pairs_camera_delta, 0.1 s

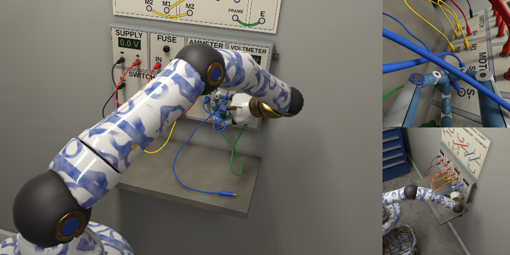R 75 -44 1082, -65 8 75, 31 -88 36, 1, tips 0 -1 134, 12 5 133, -10 6 133. Base. Camera 1456, 5 -88 -47

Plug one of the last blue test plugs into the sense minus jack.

position x=+1 y=-1 z=-1 rotation rx=+0.0 ry=+0.1 rz=+0.0 grip=-1 thumb thumb_x=+0 thumb_y=+5 thumb_z=-3 index index_x=-6 index_y=-2 index_z=-3 middle middle_x=+4 middle_y=-2 middle_z=-3 | base forward=+0 left=+0 turn_left=+0.0
